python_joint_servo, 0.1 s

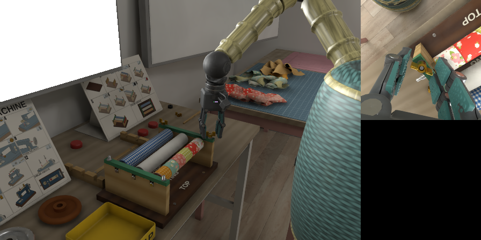R joints 136 29 52 131 -64 -58 -53, 511 -47 899, 0 0 -100, 72 69 0, 42. Torso joints 501. Base. Camera 19 851 1394, 52 -75 -41, -81 -58 4
arm.servo_j([2.373, 0.514, 0.906, 2.289, -1.119, -1.019, -0.923])
arm.gripper.move(0.042)
torso.move(0.501)
base.move(0.000, 0.000, 0.000)

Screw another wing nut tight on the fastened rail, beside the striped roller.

arm.servo_j([2.310, 0.552, 0.974, 2.287, -1.162, -1.083, -1.360])
